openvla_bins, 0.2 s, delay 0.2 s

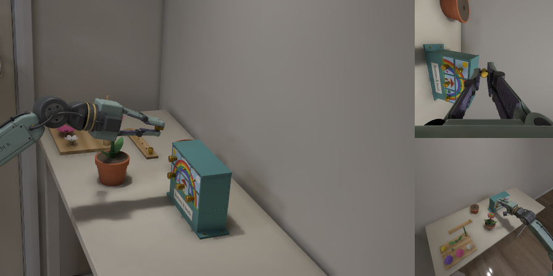R -128 -26 1431, 87 13 48, 24 -95 -18, 13. Base. Camera 746, 8 -92 -39

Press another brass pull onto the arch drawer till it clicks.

138 157 119 140 132 120 0 128 128 128
